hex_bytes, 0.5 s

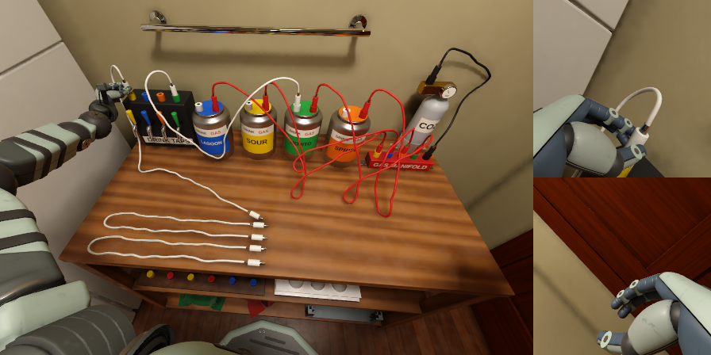R 643 283 228, 36 -15 92, 92 -9 -38, 26, tips 12 20 104, 20 59 105, 5 58 105, -8 34 55. L -448 355 665, 43 16 89, 89 7 -44, 9, tips 17 -27 104, 21 -50 107, 8 -48 104, -9 -37 47. Base. Head 13 50. Camera 583, 0 77 64, 100 0 0

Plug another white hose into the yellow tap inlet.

800800800800800800AE78008008008008008008008008008008008007F48087E4800800800FFF8008008007FC8167F4800800800800800800800800800800800
